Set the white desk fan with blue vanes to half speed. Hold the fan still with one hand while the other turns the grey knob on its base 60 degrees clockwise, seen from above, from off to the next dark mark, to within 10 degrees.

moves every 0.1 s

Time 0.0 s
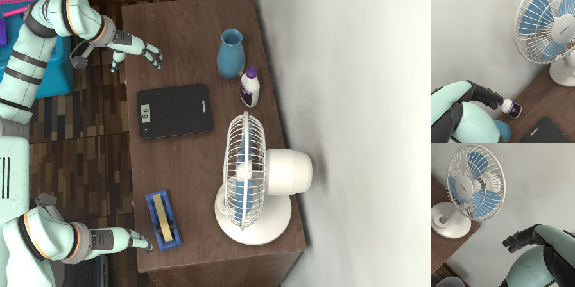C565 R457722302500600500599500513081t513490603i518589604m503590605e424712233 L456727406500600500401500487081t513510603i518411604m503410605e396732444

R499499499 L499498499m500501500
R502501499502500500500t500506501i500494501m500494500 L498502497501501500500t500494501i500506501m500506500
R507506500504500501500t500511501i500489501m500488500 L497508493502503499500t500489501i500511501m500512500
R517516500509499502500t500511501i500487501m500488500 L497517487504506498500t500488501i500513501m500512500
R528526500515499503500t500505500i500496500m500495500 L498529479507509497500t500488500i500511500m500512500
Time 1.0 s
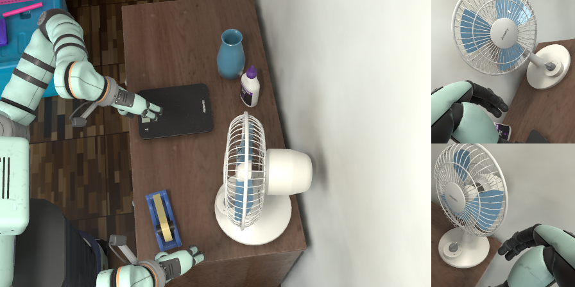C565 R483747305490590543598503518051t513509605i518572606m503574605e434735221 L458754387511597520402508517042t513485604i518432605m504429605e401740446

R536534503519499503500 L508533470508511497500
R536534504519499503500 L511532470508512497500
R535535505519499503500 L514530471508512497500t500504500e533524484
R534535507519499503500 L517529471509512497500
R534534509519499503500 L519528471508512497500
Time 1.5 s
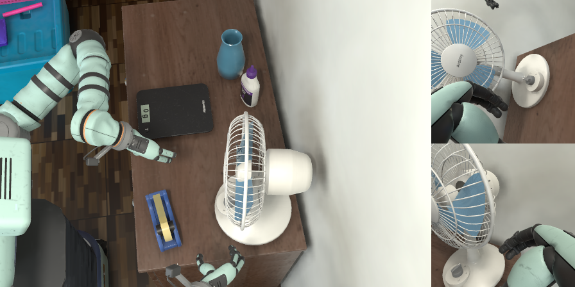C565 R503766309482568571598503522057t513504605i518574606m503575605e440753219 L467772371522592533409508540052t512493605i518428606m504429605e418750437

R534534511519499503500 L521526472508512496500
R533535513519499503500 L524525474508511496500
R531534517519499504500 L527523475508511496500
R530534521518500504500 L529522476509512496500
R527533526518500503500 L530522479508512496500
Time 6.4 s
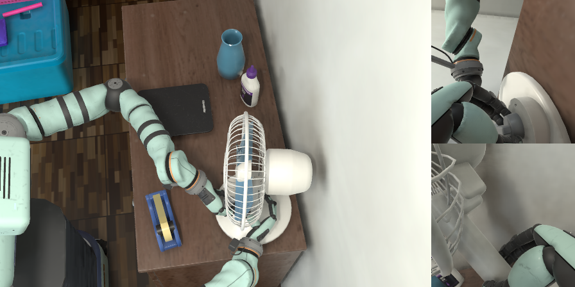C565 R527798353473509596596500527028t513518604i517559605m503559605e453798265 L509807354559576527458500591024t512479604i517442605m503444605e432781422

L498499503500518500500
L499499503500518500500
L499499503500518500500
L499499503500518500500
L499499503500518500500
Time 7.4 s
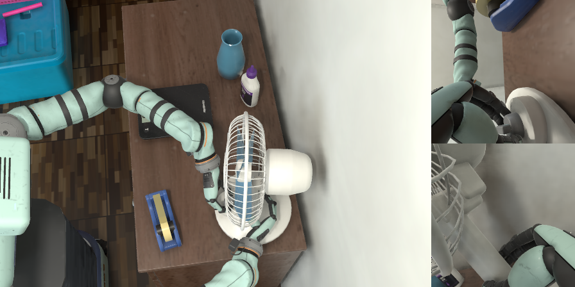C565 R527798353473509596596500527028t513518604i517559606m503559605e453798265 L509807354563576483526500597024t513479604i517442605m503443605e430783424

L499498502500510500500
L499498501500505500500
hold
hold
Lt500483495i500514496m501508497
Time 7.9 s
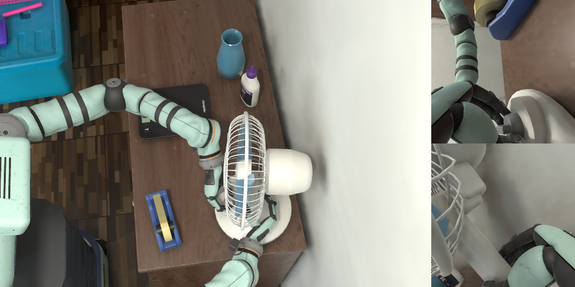C565 R527798353473509596596500527028t513518604i517559606m503559605e453798265 L509807355561576477535501594024t513479604i517442605m503443605e431784423

hold
hold
hold
hold
Rt500518496
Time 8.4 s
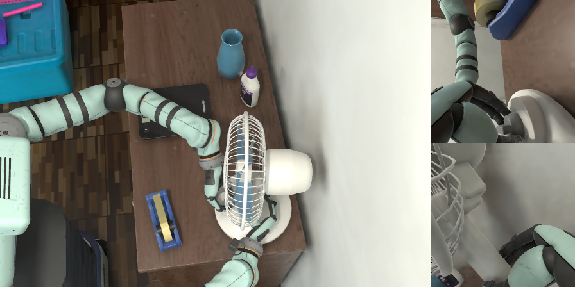C565 R527798353473509596596500527028t513518604i517559606m503559605e453798265 L509807354561576477535501594024t512479604i518442605m504443605e431784423

hold
hold
hold
hold
hold
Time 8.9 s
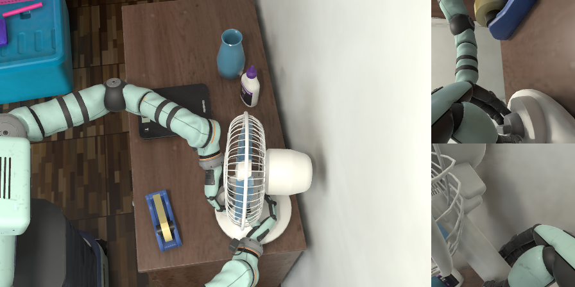C565 R527798352473509596596500527028t513518605i517559606m503559605e453798265 L509807354561576477535501594024t512479604i518442605m504443605e431784423

hold
hold
hold
hold
hold
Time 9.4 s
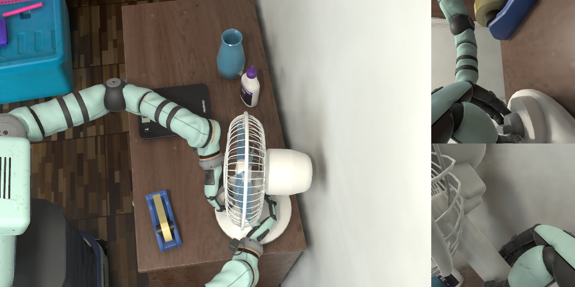C565 R527798352473509596596500527028t513518605i517559606m503559605e453798265 L509807354561576477535501594024t512479604i518442605m504443605e431784423

hold
hold
hold
hold
hold
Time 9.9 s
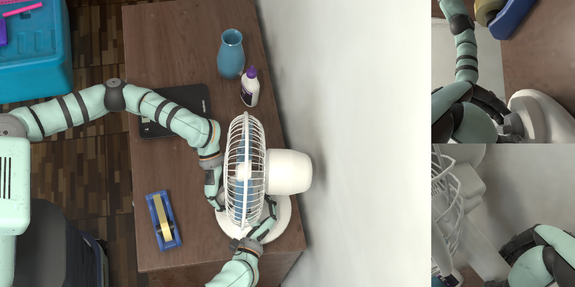C565 R527798352473509596596500527028t513518605i517559606m503559605e453798265 L509807354561576477535501594024t512479604i518442605m504443605e431784423

hold
hold
hold
hold
hold
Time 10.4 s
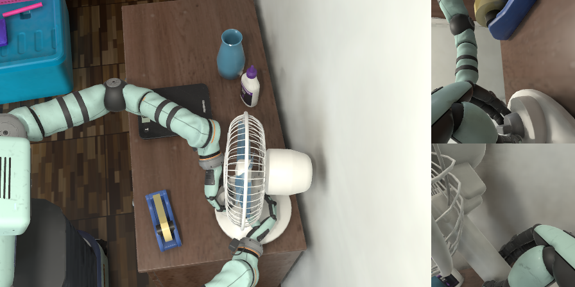C565 R527798352473509596596500527028t513518605i517559606m503559605e453798265 L509807354561576477535501594024t512479604i518442605m504443605e431784423

hold
Lt501484496m500507498
Lt501492498i500507499m500504499
Rt500513497i500490498m500494499 L498498501t500501500i500499500m501500500
R498498499t500505499i500497499m500498499 L498497501m500499500
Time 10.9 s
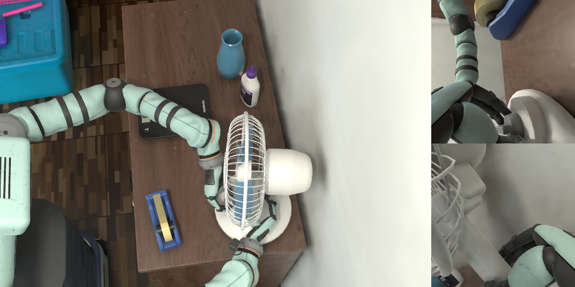C565 R527798352473509596596500527028t513518605i517559606m503559605e453798265 L509807355561576477535501594025t512480604i518441606m504442606e431784423

R498498498t500499500i500501500m500501500 L497497501t500501500i500499500m500499500
R499498497t500499500i500501500m500501500 L496496502t500502500i500499500m500498500
R499498497t500498500i500501500m500502500 L495494502t500503500i500497500m500497500
R499497494t500498500i500502500m500502500 L492490503t500509500i500491499m500490499
R500497490t500495500i500506500m500505500 L488486505t500510500i500491499m500490499
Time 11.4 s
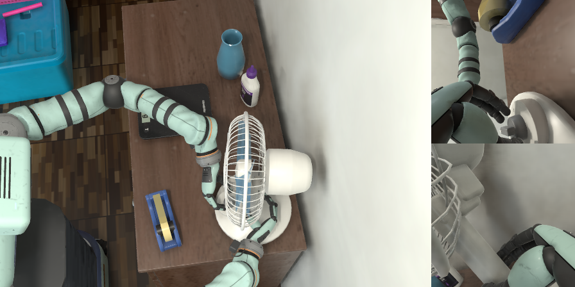C565 R527798351473509596596500527034t513515605i517561606m503562605e453798264 L507804356561576477535500594035t512484604i518436605m504437606e430782425

R501496482t500491500i500511500m500510500 L484482508i500493500
R502494473t500490500i500512500m500512500 L483479512
R500492463 L482477516
R497490455 L482476520
R492488453501500500500 L483476522e487486516
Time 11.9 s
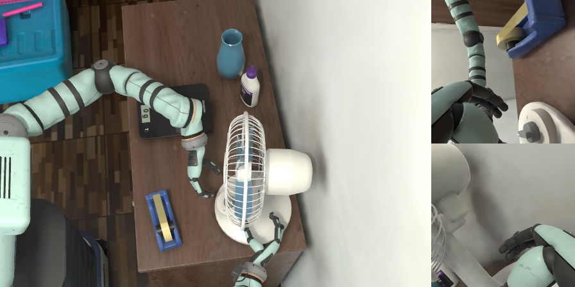C565 R528795334474509596596500527057t512505605i518574606m503574605e452798252 L498793364561576477535500594049t512491604i518429605m504430605e423777434

R487488455 L485476523
R485488461 L487478523
R485489468 L490483520
R488491478 L494488515
R491495487 L496492509
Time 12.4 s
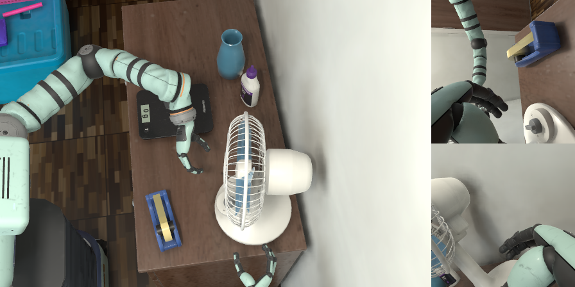C565 R522790315474509596596500526058t513504605i518575606m503575605e445799235 L492784375561576477535500594049t512491604i518429605m504430605e416771442

R495497494 L498495504
hold
hold
hold
hold
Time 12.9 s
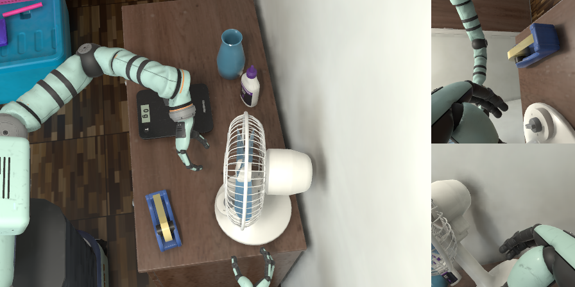C565 R521790313473508596596500527058t513504605i518575606m503575605e444799233 L492783376561576477535500594049t512491604i518429605m504430605e416771442

hold
hold
hold
hold
hold
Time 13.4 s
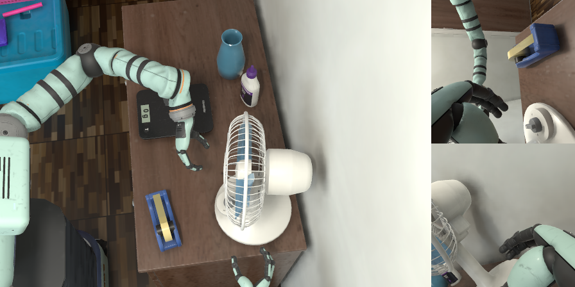C565 R521790313473508596596500527058t513504605i518575606m503575605e444799233 L492783376561576477535500594049t512491604i518429605m504430605e416771442

hold
hold
hold
hold
hold
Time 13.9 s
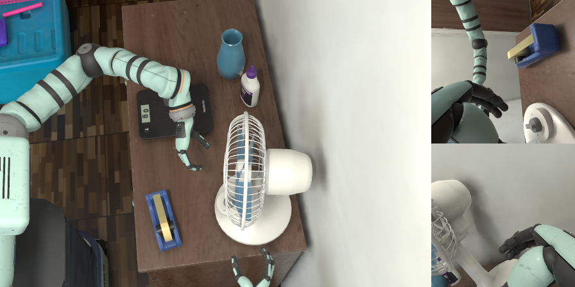C565 R521790313473508596596500527058t513504605i518575606m503575605e444799233 L492783376561576477535500594049t512491604i518429605m504430605e416771442

hold
hold
hold
hold
hold
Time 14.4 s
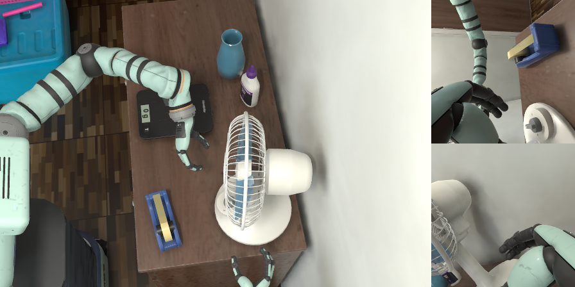C565 R521790313473508596596500527058t513504605i518575606m503575605e444799233 L492783376561576477535500594049t512491604i518429605m504430605e416771442

hold
hold
hold
hold
hold
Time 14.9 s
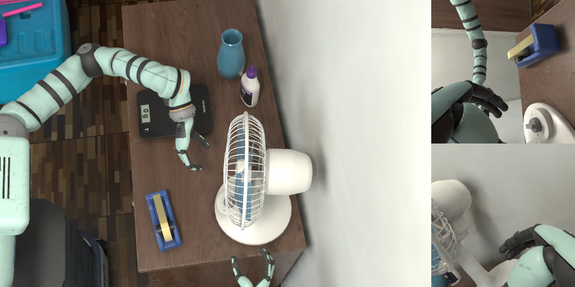C565 R521790313473508596596500527058t513504605i518575606m503575605e444799233 L492783376561576477535500594049t512491604i518429605m504430605e416771442

hold
hold
hold
hold
hold
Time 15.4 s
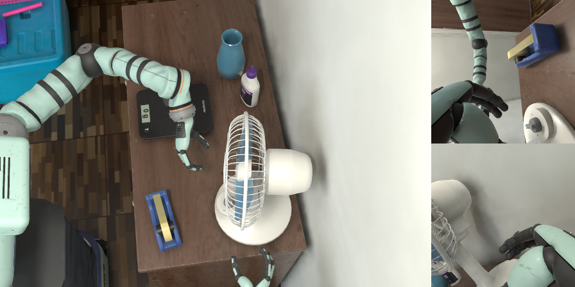C565 R521790313473508596596500527058t513504605i518575606m503575605e444799233 L492783376561576477535500594049t512491604i518429605m504430605e416771442

hold
hold
hold
hold
hold
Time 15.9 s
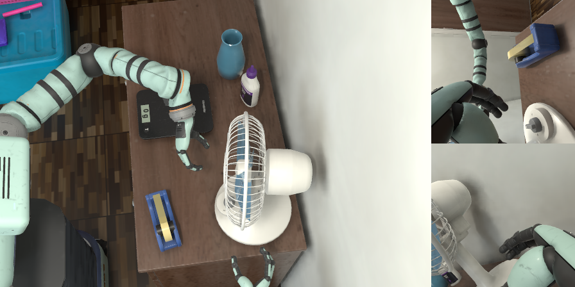C565 R521790313473508596596500527058t513504605i518575606m503575605e444799233 L492783376561576477535500594049t512491604i518429605m504430605e416771442

hold
hold
hold
hold
hold
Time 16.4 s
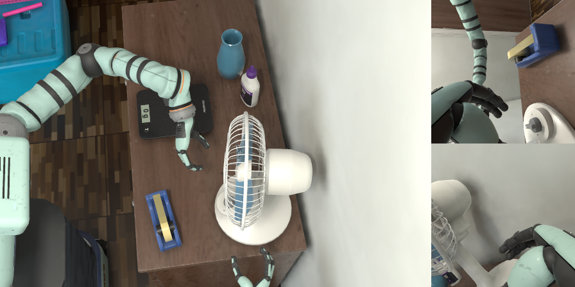C565 R521790313473508596596500527058t513504605i518575606m503575605e444799233 L492783376561576477535500594049t512491604i518429605m504430605e416771442

hold
hold
hold
hold
hold
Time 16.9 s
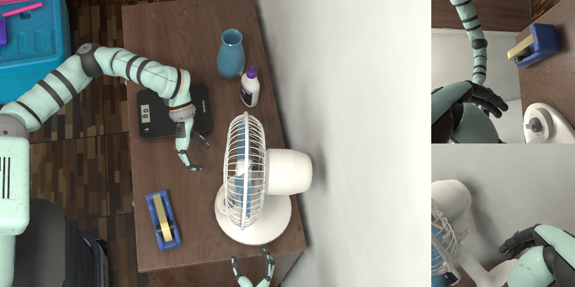C565 R521790313473508596596500527058t513504605i518575606m503575605e444799233 L492783376561576477535500594049t512491604i518429605m504430605e416771442

hold
hold
hold
hold
hold
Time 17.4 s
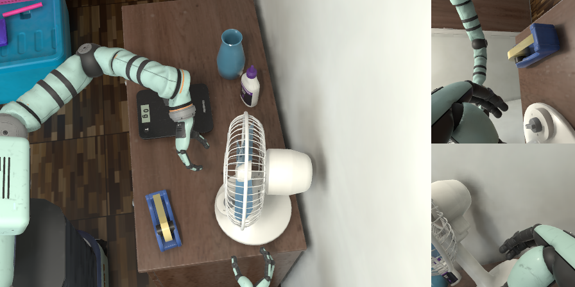C565 R521790313473508596596500527058t513504605i518575606m503575605e444799233 L492783376561576477535500594049t512491604i518429605m504430605e416771442

hold
hold
hold
hold
hold
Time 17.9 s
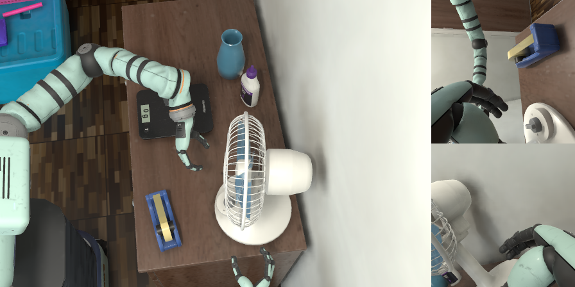C565 R521790313473508596596500527058t513504605i518575606m503575605e444799233 L492783376561576477535500594049t512491604i518429605m504430605e416771442

done
